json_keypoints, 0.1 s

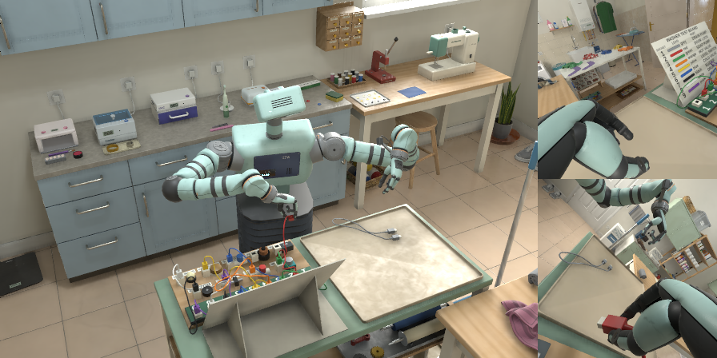R 461 -8 186, 9 19 -98, 6 98 20, 6, tips 14 26 105, 13 51 105, 6 38 53. L 430 334 243, 0 -51 -86, -100 0 0, 16, tips 13 -19 105, 12 -59 105, 5 -36 62. Base. Camera 1916 -290 1320, -83 12 -55, 16 99 -2
{"right": {"points": [449.3, -30.3, 303.6, 459.8, -20.0, 183.9, 461.4, 4.9, 188.8], "thumb": [14.0, 26.3, 104.6], "index": [13.1, 50.9, 105.4], "middle": [5.7, 37.9, 53.1]}, "left": {"points": [429.3, 394.4, 346.3, 411.8, 333.5, 242.9, 447.6, 333.5, 243.0], "thumb": [12.7, -19.4, 104.7], "index": [12.5, -59.4, 105.4], "middle": [5.1, -36.2, 62.0]}, "base": [0.0, 0.0, 0.000]}

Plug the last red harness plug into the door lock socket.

{"right": {"points": [428.5, -67.6, 271.9, 454.5, -48.6, 155.9, 452.1, -29.2, 160.2], "thumb": [15.6, 46.9, 96.6], "index": [17.0, 30.8, 97.2], "middle": [5.6, 37.4, 53.5]}, "left": {"points": [429.3, 394.0, 346.4, 411.7, 333.2, 242.9, 447.7, 333.3, 243.0], "thumb": [12.8, -19.3, 104.7], "index": [12.4, -59.1, 105.6], "middle": [4.9, -36.5, 62.1]}, "base": [-0.1, -0.3, 0.000]}
